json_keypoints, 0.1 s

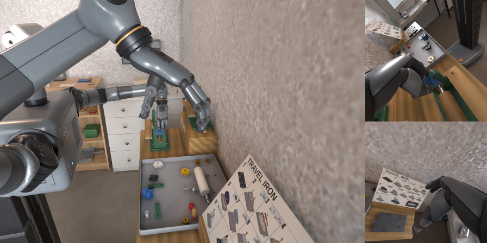R 413 -331 589, 0 0 -100, 91 -42 0, 96, tips 17 -13 122, 29 106 123, 6 107 125, -18 107 121. L 481 458 153, 1 9 -100, 8 99 9, 21, tips 17 -28 123, 25 -66 124, 6 -66 124, -14 -62 121. Base. Camera 340 -730 775, 20 88 -44, 97 -22 1
{"right": {"points": [412.9, -331.6, 709.0, 360.0, -306.6, 589.2, 465.1, -355.7, 588.8], "thumb": [16.8, -12.7, 121.9], "index": [29.1, 106.0, 123.5], "middle": [5.6, 107.0, 124.6], "ring": [-18.0, 106.8, 121.1]}, "left": {"points": [480.2, 446.9, 272.1, 482.7, 478.1, 154.4, 479.3, 436.9, 150.7], "thumb": [16.5, -28.1, 123.3], "index": [25.2, -65.9, 124.2], "middle": [5.6, -66.1, 124.5], "ring": [-13.9, -61.8, 121.3]}, "base": [0.0, 0.0, 0.000]}

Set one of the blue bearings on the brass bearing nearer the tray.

{"right": {"points": [412.8, -331.1, 709.1, 359.9, -306.2, 589.4, 465.0, -355.2, 588.9]}, "left": {"points": [480.6, 447.7, 254.0, 482.6, 471.5, 135.7, 480.5, 445.4, 133.3], "thumb": [17.6, -38.3, 121.1], "index": [25.3, -60.2, 122.7], "middle": [5.6, -60.9, 123.6], "ring": [-13.9, -59.4, 120.1]}}
